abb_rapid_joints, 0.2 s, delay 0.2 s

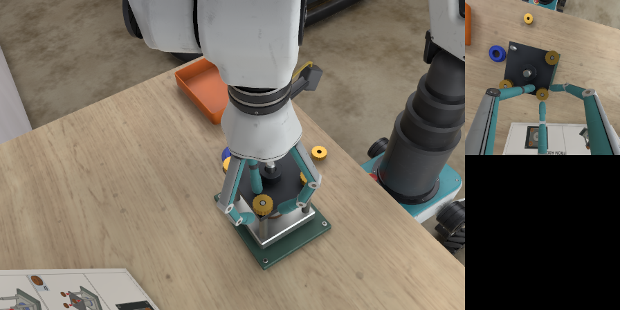R joints 127 -2 -122 59 -48 81 155, 603 136 126, 0 0 -100, 26 96 0, 39, tips 0 -26 200, 22 13 199, -22 13 199. Torso joints 252. Camera 750 373 594, -26 -56 -79, -86 51 -8
MoveAbsJ [126.6,-2.2,-121.6,59.1,-48.0,81.2,154.7], vmax, fine, tool0;
g_MoveTo 38.8;
Set_thumb [0.0,-26.0,199.6];
Set_index [22.0,13.2,199.1];
Set_middle [-22.4,12.7,199.3];
Set_torso [252.5];

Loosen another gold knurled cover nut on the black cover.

MoveAbsJ [126.5,-2.2,-121.5,59.0,-48.1,81.2,154.4], vmax, fine, tool0;
g_MoveTo 27.7;
Set_thumb [0.0,-17.5,199.6];
Set_index [15.5,9.2,199.1];
Set_middle [-15.4,9.2,199.3];
